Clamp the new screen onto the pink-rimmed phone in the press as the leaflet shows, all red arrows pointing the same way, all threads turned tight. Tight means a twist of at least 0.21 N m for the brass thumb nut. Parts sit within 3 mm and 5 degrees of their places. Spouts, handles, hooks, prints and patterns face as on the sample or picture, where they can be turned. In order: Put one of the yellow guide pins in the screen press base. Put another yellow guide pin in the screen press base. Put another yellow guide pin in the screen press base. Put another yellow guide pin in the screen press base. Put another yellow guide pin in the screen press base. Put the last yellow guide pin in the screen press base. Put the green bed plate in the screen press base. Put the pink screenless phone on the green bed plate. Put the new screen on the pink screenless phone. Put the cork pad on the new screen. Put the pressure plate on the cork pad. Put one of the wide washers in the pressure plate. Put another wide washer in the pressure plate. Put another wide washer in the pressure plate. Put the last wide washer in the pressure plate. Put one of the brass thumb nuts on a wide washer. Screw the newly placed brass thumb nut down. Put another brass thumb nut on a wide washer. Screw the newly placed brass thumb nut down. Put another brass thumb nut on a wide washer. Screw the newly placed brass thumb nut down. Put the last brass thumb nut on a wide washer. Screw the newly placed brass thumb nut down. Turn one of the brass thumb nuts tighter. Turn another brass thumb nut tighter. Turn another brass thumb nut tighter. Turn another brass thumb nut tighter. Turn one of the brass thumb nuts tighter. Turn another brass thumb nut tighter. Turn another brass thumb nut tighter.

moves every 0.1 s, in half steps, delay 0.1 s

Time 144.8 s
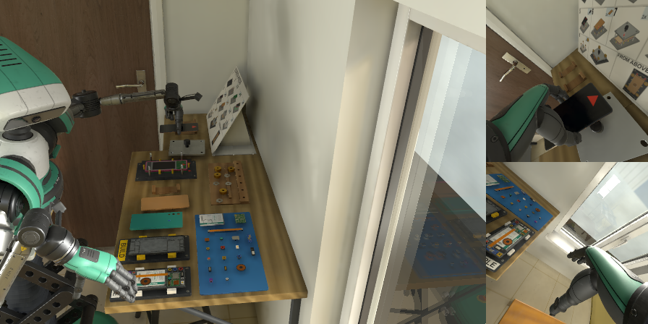C529 R433683430500600499599500513096t515488623i521606624m504606625r487607622l472604602e360701416 L438702686501600502513502401073t516497625i524409625m506409626r490459561l479460555e355665655

L486500395
L486500395e502500500
L488500401e510500498
L488502409e514488499
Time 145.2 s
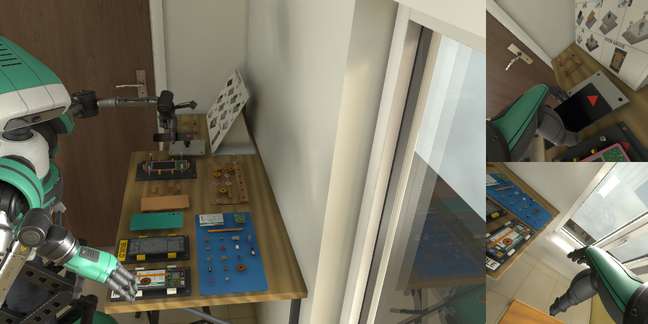C529 R433683430500600499599500513096t515488623i521606624m504606625r487607622l472604602e360701416 L435703664501600501513501401073t516497625i524409625m506409626r490459561l479460555e355665655

L490510409496502502500e520470499
L488520405e522464499
L487534419e522478497
L492548450e516496497
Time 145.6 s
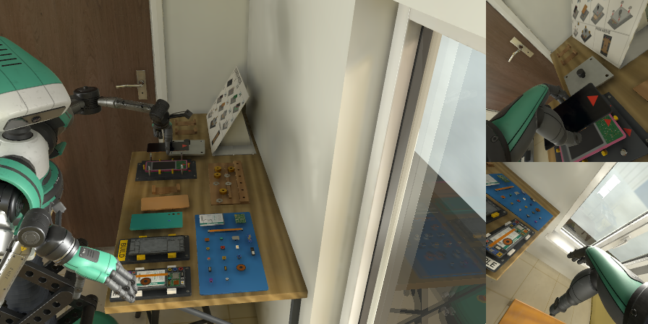C529 R433683430500600499599501513096t515488623i521606624m504606625r487607622l472604602e360702416 L433705645500600501512501401073t516497625i524409625m506409626r490459561l479460555e358660655

L497552478
L498542494
L500526498498498500500
hold
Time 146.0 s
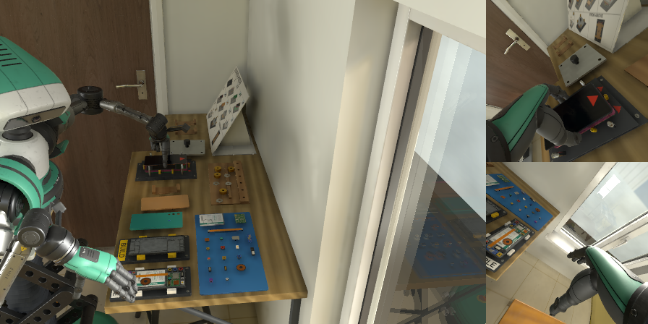C529 R434683430500600499599500513096t515488623i521606624m504606625r487607622l472604602e360701416 L432714638500600500512500401073t516497625i524409625m506409626r490459561l479460555e360661655

hold
hold
hold
hold
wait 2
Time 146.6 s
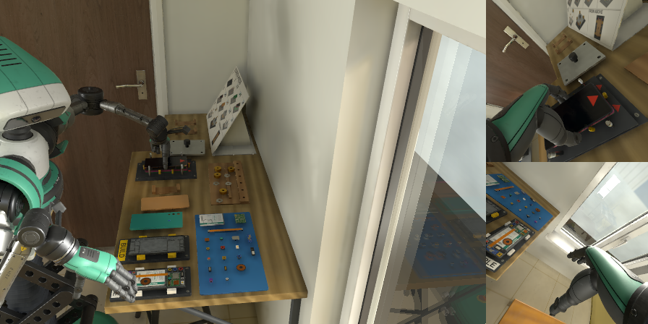C529 R433683430500600499599500513096t515488623i521606624m504606625r487607622l472604602e360701416 L432715638500600500513500401073t516497625i524409625m506409626r490459561l479460555e360661654

L500502504
L500506506500500502500
L500510506
L502508504
L500506502
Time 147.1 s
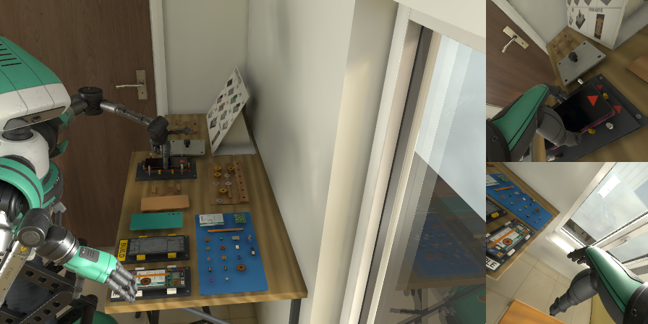C529 R433683430500600499599500513096t515488623i521606624m504606625r487607622l472604602e360701416 L432717639499600500513500401073t516497625i524409625m506409626r490459561l479460555e360661654

L500504500
L500506500
L500506500
L500506500
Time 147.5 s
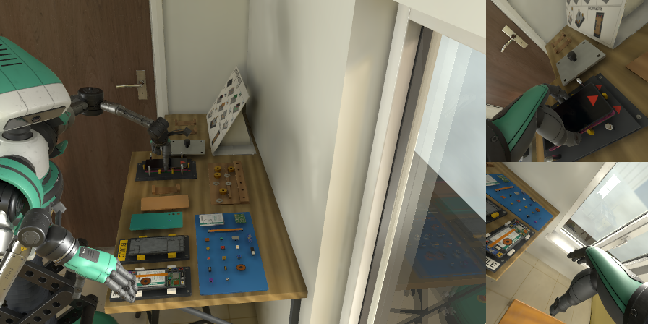C529 R433683430500600499599500513096t515488623i521606624m504606625r487607622l472604602e360701416 L432718639499600500513500401073t516497625i524409625m506409626r490459561l479460555e360662654

L500504500
hold
hold
hold
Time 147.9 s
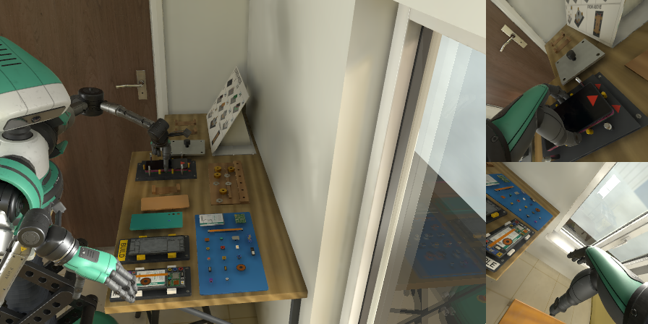C529 R433683430500600499599500513096t515488623i521606624m504606625r487607622l472604602e360701416 L432719639499600500513500401073t516497625i524409625m506409626r490459561l479460555e361662654

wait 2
Lt500497500i500501500m500501500
Lt499500500i500501500m500501500
Lt500501500i500499500m500499500
Lt500502500i500498500m500498500
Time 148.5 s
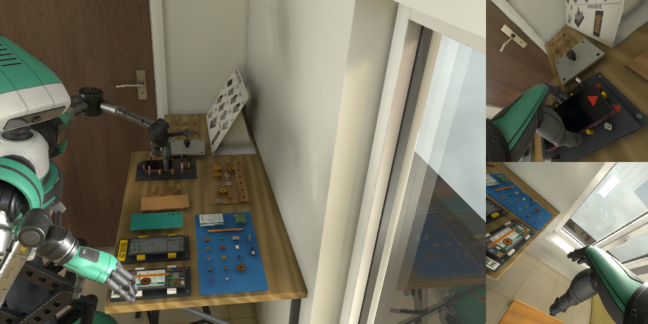C529 R433683430500600499599500513096t515488623i521606624m504606625r487607622l472604602e360701416 L432719639499600500513500401074t515498625i524409625m506409626r490459561l479460555e360662654

Lt500502500i500497500m500497500
Lt500503500i500496500m500496500
Lt500502500i500496500r500500501
Lr500500502l500500502
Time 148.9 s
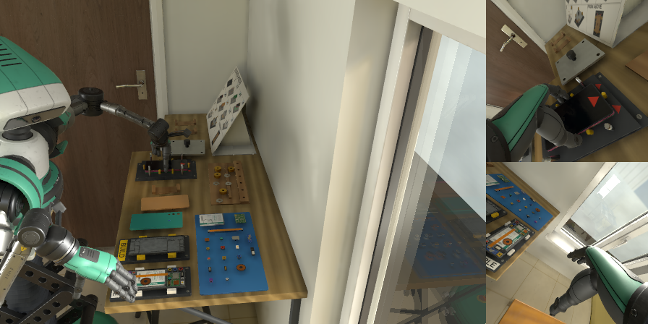C529 R433683430500600499599500513096t515488623i521606624m504606625r487607622l472604602e360701416 L432719639499600500513500401080t515501624i524406625m506406626r490459561l479460555e360662654

Li500499500m500499500l500501503
Lr500500502
Lr500500502l501501502
L498496500r500500502
L498486500r500500502
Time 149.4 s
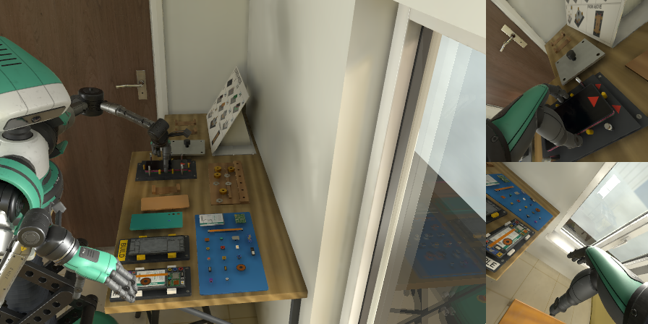C529 R433683430500600499599500513096t515488623i521606624m504606625r487607622l472604602e360701416 L432719639499600500513500401083t515502624i524404625m506404626r490459564l479461559e361662654

L500468500l500500501
L500456498500506500500r500501501
L500454498500518500500
L500460496500528500500
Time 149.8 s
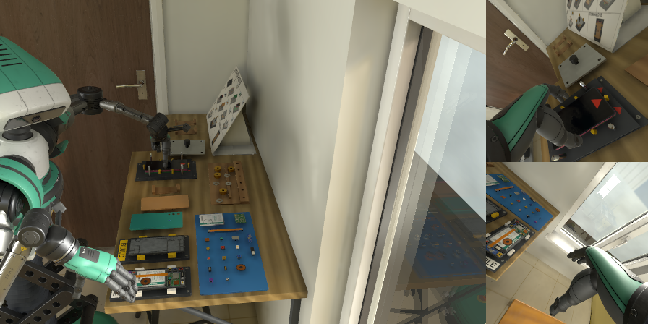C529 R434683430500600499599500513096t515488623i521606624m504606625r487607622l472604602e360701416 L432712639499600500510500400083t515502624i524404625m506404626r490460566l479461560e360661655

L500468490500536500500
L503474482500540500500
L503480476500540500500
L503484474502540500500
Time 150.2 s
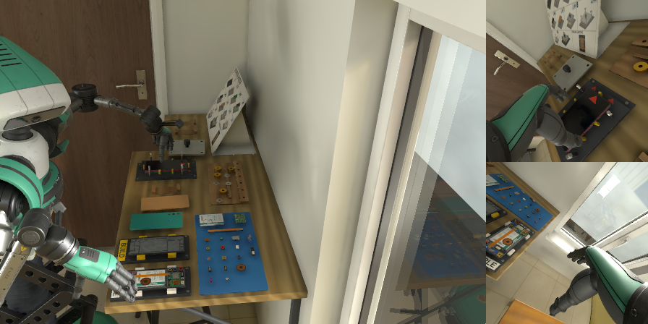C529 R433683430500600499599500513096t515488623i521606624m504606625r487607622l472604602e360701416 L432706636499600500484500401083t515502624i524404625m506404626r490460566l479461560e355659656

L503488472500540500500
L503490472500540500500
L503492470500540500500
L503494470500540498500
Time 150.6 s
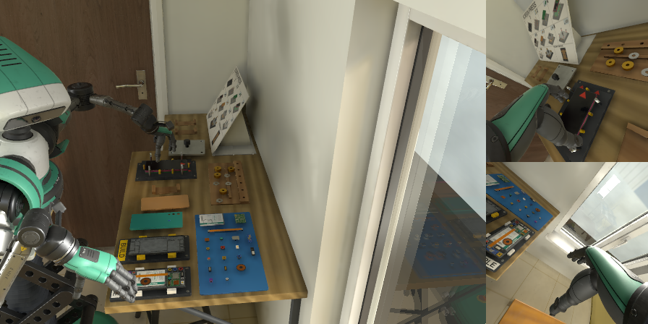C529 R433683430500600499599500513096t515488623i521606624m504606625r487607622l472604602e360701416 L433704631499600501456500410083t515502624i524404625m506404626r490460566l479461560e351658656

L503494470500540498500
L503496470500540500500
L505496470500540500500
L505498470498540500500
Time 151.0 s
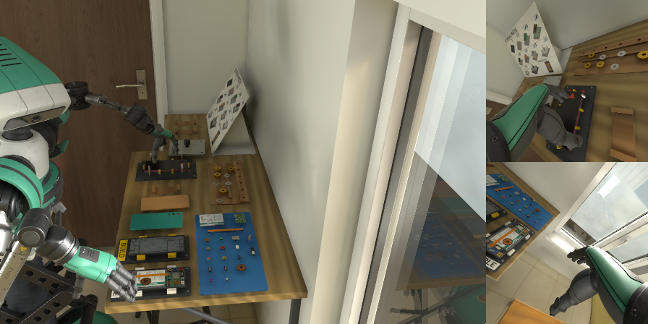C529 R433683430500600499599500513096t515488623i521606624m504606625r487607622l472604602e360701416 L434703624499600501432500427083t515502624i524404625m506404626r490460566l479461560e348657657

L503498470498540500500
L503498470500540500500
L503498470500540498500
L505498470498540498500
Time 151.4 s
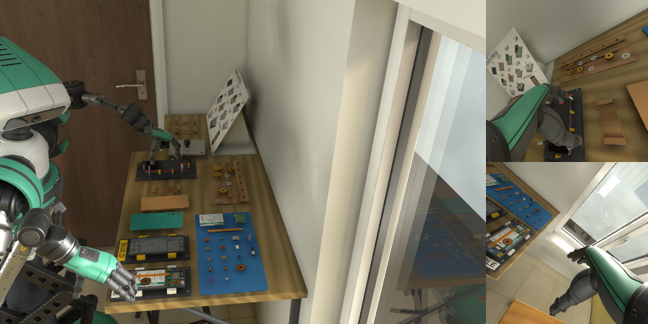C529 R433683430500600499599500513096t515488623i521606624m504606625r487607622l472604602e360701416 L435702618499600501414500450083t515502624i524404625m506404626r490460566l479461560e344656657

L503500470498538500500
L503500468500538500500
L503500468500540500500
L505498470500540500500
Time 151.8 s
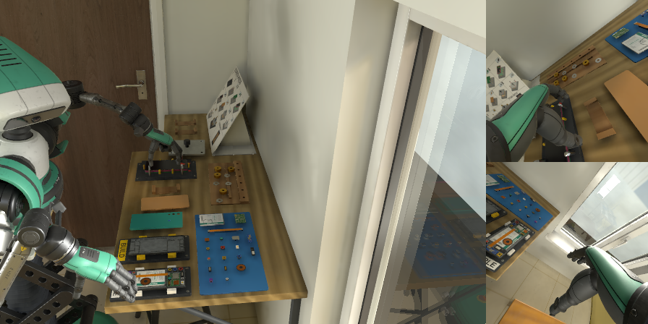C529 R433683430500600499599500513096t515488623i521606624m504606625r487607622l472604602e360701416 L436702611499600501403500476083t515502624i524404625m506404626r490460566l479461560e342656657

L505498472500540498500
L503498470498540498500
L503500470498540500500
L505500470500540500500
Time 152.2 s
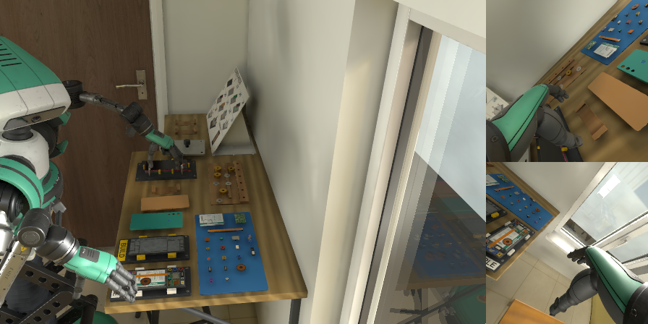C529 R433683430500600499599500513096t515488623i521606624m504606625r487607622l472604602e360701416 L436702605500600501400500505083t515502624i524404625m506404626r490460566l479461560e342656657

L505500470500540500500
L503498470500540500500
L503498470498538500500
L503500470498538500500
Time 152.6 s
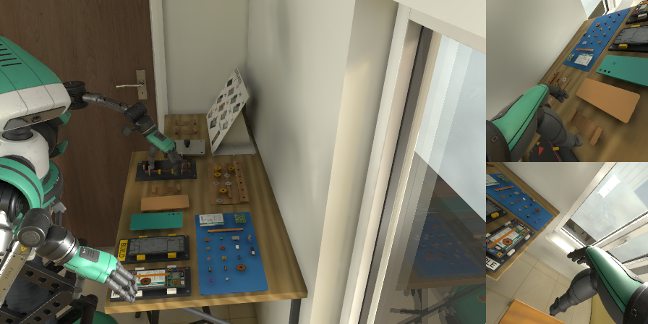C529 R434683430500600499599500513096t515488623i521606624m504606625r487607622l472604602e360701416 L437702599500600501406499534083t515502624i524404625m506404626r490460566l479461560e345657657

L505502470500540500500
L505500470500540498500e526498499
L505500470500540498500
L505500470500540500500
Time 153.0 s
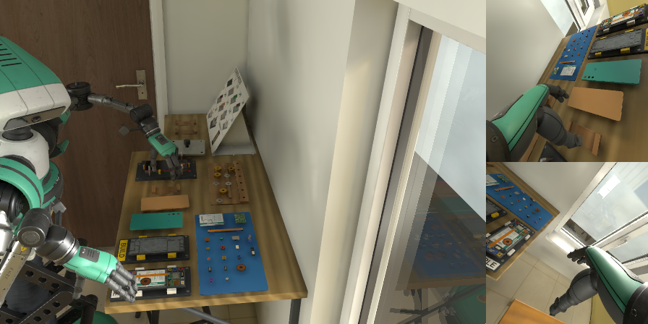C529 R434683430500600499599500513096t515488623i521606624m504606625r487607622l472604602e360701416 L438702592500600501420500559083t515502624i524404625m506404626r490460566l479461560e350657656

L503504470500540502500
L503504470500540500500
L503506472500540500500
L503506472500540500500
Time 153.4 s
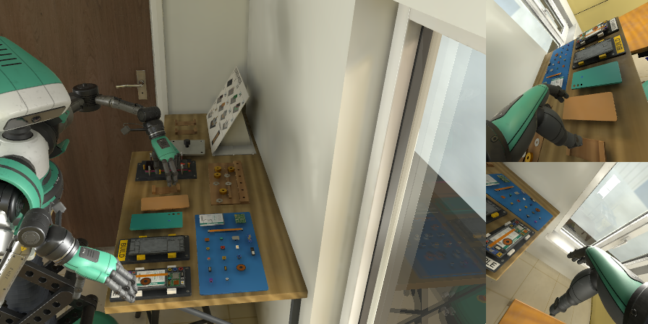C529 R434683430500600499599500513096t515488623i521606624m504606625r487607622l472604602e360701416 L439703586500600501440499580083t515502624i524404625m506404626r490460566l479461560e357658655

L505506470498540500500
L505510472498540500500
L505514474500538500500e541504488
L503524478500534500500
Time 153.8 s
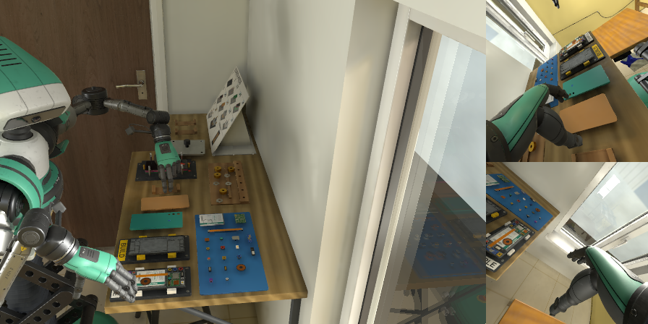C529 R433683430500600499599500513096t515488623i521606624m504606625r487607622l472604602e360701416 L440705580499600500466500594083t515502624i524404625m506404626r490460566l479461560e365660653

L503536484500524498500
L500544492500514500500
L500540498
L500528500
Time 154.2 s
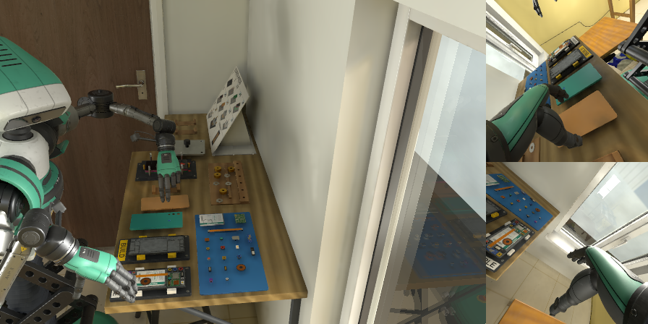C529 R434683430500600499599500513096t515488623i521606624m504606625r487607622l472604602e360702416 L440713577500600500481500598083t515502624i524404625m506404626r490460566l479461560e371662651

hold
L500502500
hold
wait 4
L498510500
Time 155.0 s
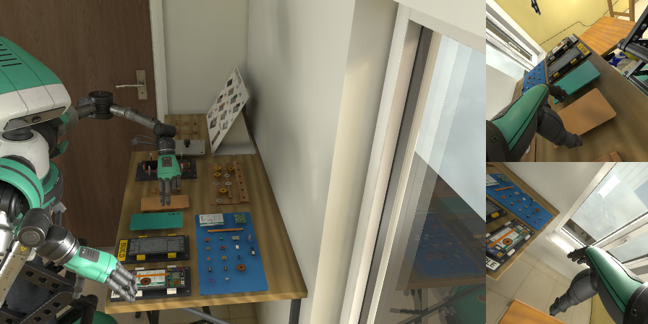C529 R433683430500600499599500513096t515488623i521606624m504606625r487607622l472604602e360702416 L440715577500600500481500598083t515502624i524404625m506404626r490460566l479461560e371664651

L498520500498502500500
L498526498
L498526498
L498522500
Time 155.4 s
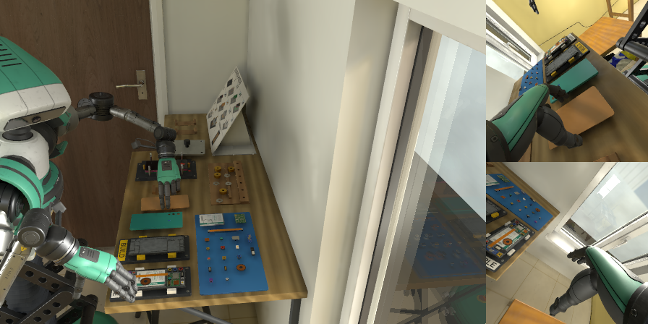C529 R433683430500600499599500513096t515488623i521606624m504606625r487607622l472604602e360702416 L440720577499600499482501598083t515502624i524404625m506404626r490460566l479461560e371665651

L500516500
L500508500
hold
hold
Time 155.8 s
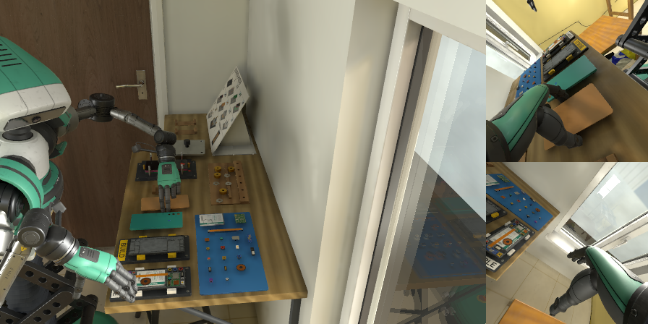C529 R433683430500600499599500513096t515488623i521606624m504606625r487607622l472604602e360702416 L440723577500600499482501598083t515502624i524404625m506404626r490460566l479461560e371666651

Lt500498500i500503500m500502500
Lt500495500i500506500m500505500
hold
Lt499496500i500506500m500505500
Lt499499500i500501500m500500499
Lt500494501i500503501m500502500r500499499l500500499
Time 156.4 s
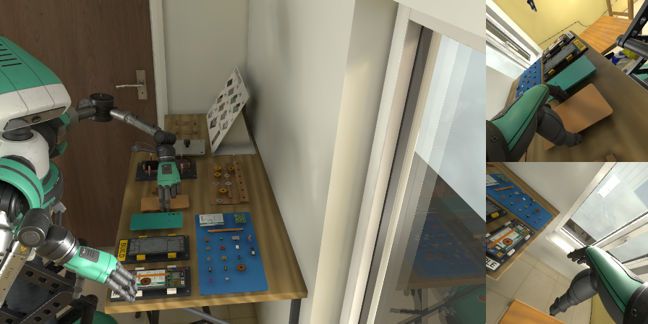C529 R433683430500600499599500513096t515488623i521606624m504606625r487607622l472604602e360702416 L440723577500600499482501598074t515498624i524409625m506409626r490460566l479461560e371666651

Lr500500497l501500497
Lt501493500m500503500
Lt501494500i499504500r500500497
Lt501495500r500500497l500500498
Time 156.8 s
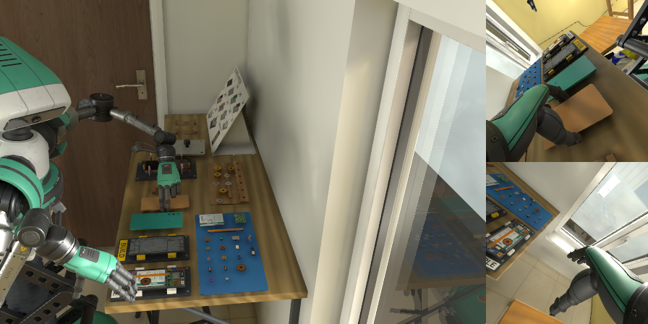C529 R433683430500600499599500513096t515488623i521606624m504606625r487607622l472604602e360702416 L440723577500600499482501598073t515497625i524409626m506409625r490460563l479461557e371666651

Ll500500498
Li500503500r500499498
Ll500499498
L500496500
L500480500r499499499
L500458500
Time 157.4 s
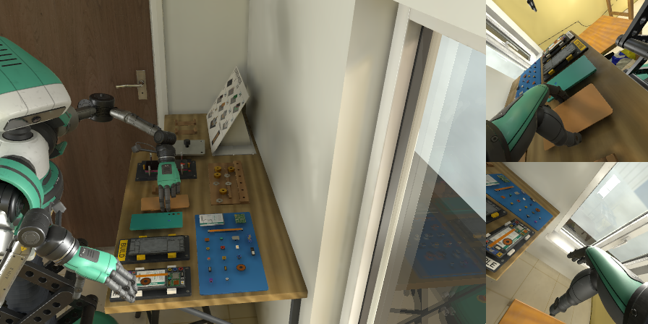C529 R433683430500600499599500513096t515488623i521606624m504606625r487607622l472604602e360702416 L440722577500600499482501598073t516497625i524410625m506409625r490459560l479460554e371666651

L498434506
L497420518
L492426552500502500500e471470513
L488446586
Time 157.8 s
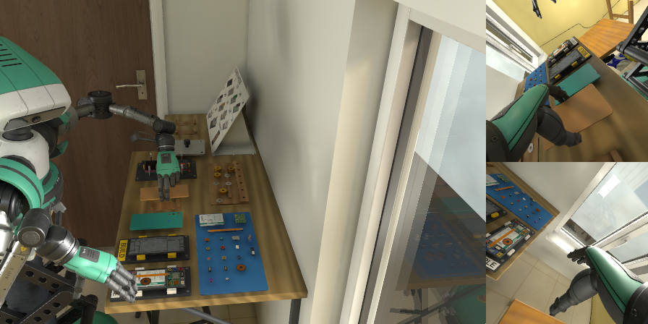C529 R434683430500600499599500513096t515488623i521606624m504606625r487607622l472604602e360702416 L440710578500600499482501598073t516497625i524410625m506409625r490459559l478460554e370663652

L486470605500502500500
L485488611
L485496613502502500500
L485498613502504500500
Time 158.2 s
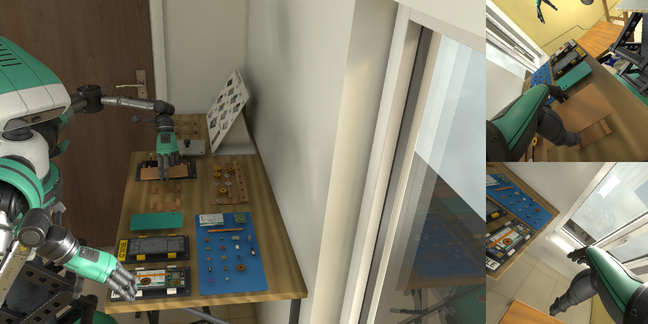C529 R433683430500600499599500513096t515488623i521606624m504606625r487607622l472604602e360702416 L437703598500600499483501599073t516497625i524410625m506409625r490459559l478460554e359659655

L483500613
L483504613502502502500
L485512613
L488524606502502500500
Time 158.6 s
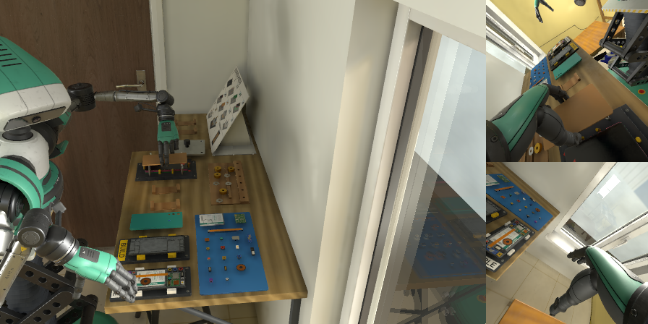C529 R433683430500600499599500513096t515488623i521606624m504606625r487607622l472604602e360702416 L434703622500600499485501599073t516497625i524410625m506409625r490459559l478460554e351658656

L491544576502502500500
L494558542
L497554516
L500540504
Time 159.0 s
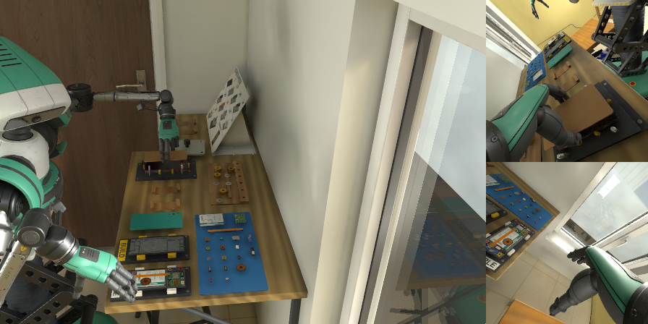C529 R433683430500600499599500513096t515488623i521606624m504606625r487607622l472604602e360702416 L432711639500600499486501599073t516497625i524410625m506409625r490459559l478460554e350659656

L500520500
hold
hold
Lt499494500
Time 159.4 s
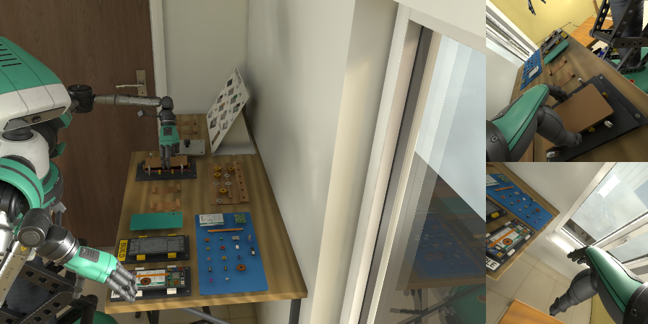C529 R433683430500600499599500513096t515488623i521606624m504606625r487607622l472604602e360702416 L432716639500600500487500599073t516497625i524410625m506409625r490459559l478460554e350660656

hold
hold
hold
L500502496
L500506492500502500500
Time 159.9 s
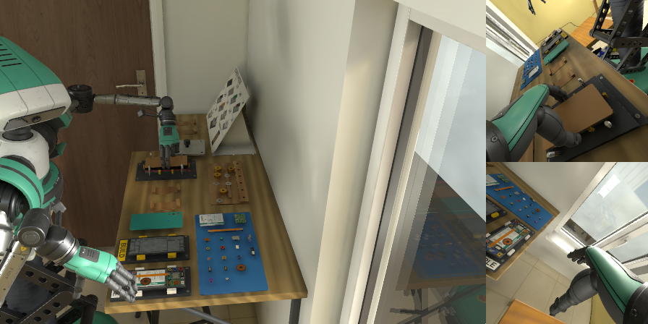C529 R433683430500600499599500513096t515488623i521606624m504606625r487607622l472604602e360702416 L432716639500600500487500599073t515497624i524410625m506409625r490459559l478460554e350660656

hold
L500504498
L500504500
L500506500
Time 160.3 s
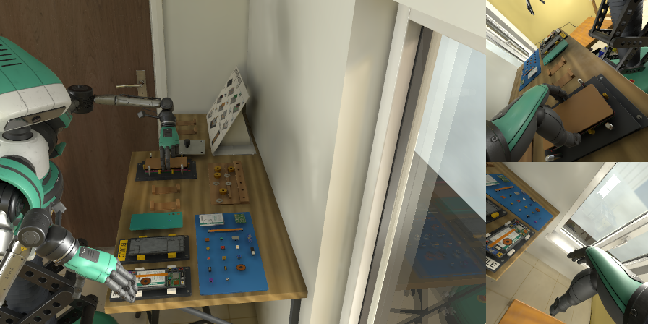C529 R434683430500600499599500513096t515488623i521606624m504606625r487607622l472604602e360702416 L432717638500600500487500599073t515497624i524410625m506409625r490459559l478460554e350660656

L500506500t501494500
hold
hold
hold
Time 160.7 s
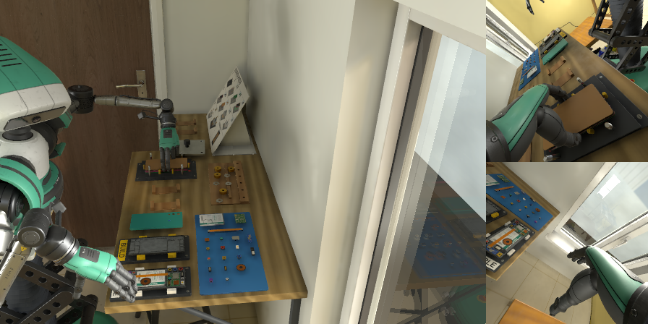C529 R433683430500600499599500513096t515488623i521606624m504606625r487607622l472604602e360702416 L432718638500600500487500599073t515497624i524410625m506409625r490459559l478460554e350660656

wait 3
Lt501497500i500501500m500501500
Lt499500500i500501500m500501500
Lt500501500i500499500m500499500
Lt500502500i500498500m500498500
Lt500502500i500497500m500497500
Lt500503500i500497500m500497500
Lt500504500i500497500m500497500r500500502l500500502
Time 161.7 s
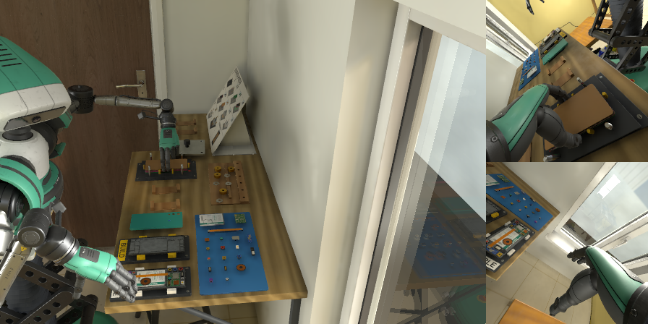C529 R433683430500600499599500513096t515488623i521606624m504606625r487607622l472604602e360702416 L432718638500600500487500599077t515500624i524408625m506407625r490459559l478460554e350660656

Lt500502500r500500503l500500503
Lr500500503l500500503
Li500499500r500500503
Ll500500502
Lr500500502
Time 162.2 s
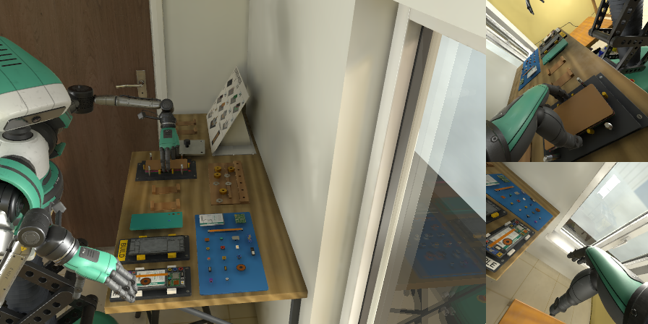C529 R433683430500600499599500513096t515488623i521606624m504606625r487607622l472604602e360702416 L432718638500600500487500599083t515503624i524404625m506405625r490459563l478460557e350660656

L500498500
L500496500r500501501l501500501
L500486500r500501501
L500468500
L500454500500494500500t500492501i500505500m500506500r500500501l500501501
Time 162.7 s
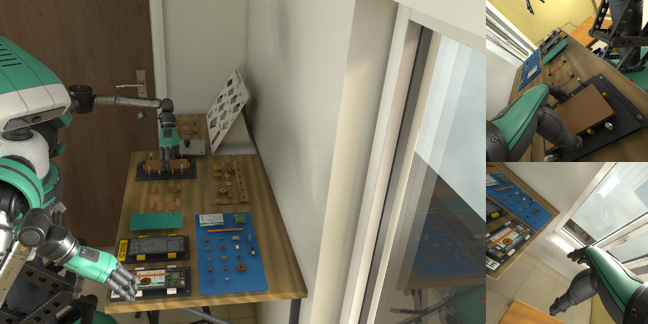C529 R433683430500600499599500513096t515488623i521606624m504606625r487607622l472604602e360702416 L432717638500600500487500599083t515503624i524404625m506405625r490459565l478460559e350660656

L500446500498486500500t500487501i500511500m500511500r500500501
L502448506498476500500t500487500i500512500m500512500
L505456516500468500500t500490500i500511500m500512500
L507466526500462500500t500491500i500512500m500512500l501500500
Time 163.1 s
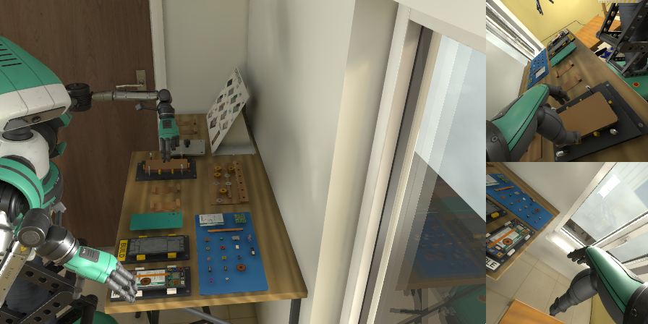C529 R433683430500600499599500513096t515488623i521606624m504606625r487607622l472604602e360702416 L432707639500600499478501598063t515492625i524414626m506414625r490460566l478461560e347658657

L511474532500462500500t500499500i500503500m500501500
L512482539500462500500t500496500i500502500m500501500r500500499l501500499
L512488541500462500500t500501500i500503500m500502500r501500500l501500500
L512490543500460500500t500496500i500505500m500505500r501500500l500500501
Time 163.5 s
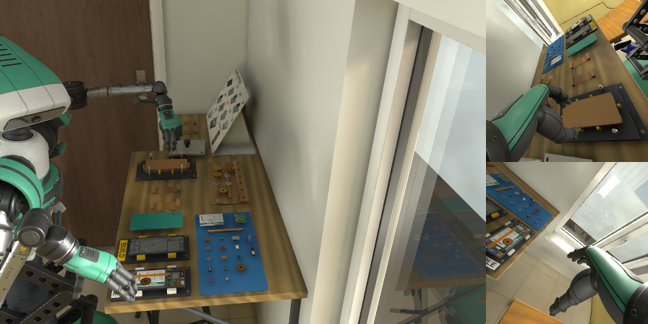C529 R433683430500600499599500513096t515488623i521606624m504606625r487607622l472604602e360702416 L434702645500600499452500588050t515486625i524421626m506421625r490460566l479461559e343657657

L512492543500460500500t500496500m500504500r500500501l500500501
L512494543500462500500t500495500m500502500r499500500
L512496543500462498500t500497499i500503499m500502499l500500499
L514498543500462498500t500495499i500504499m500504499r500500497l500500497
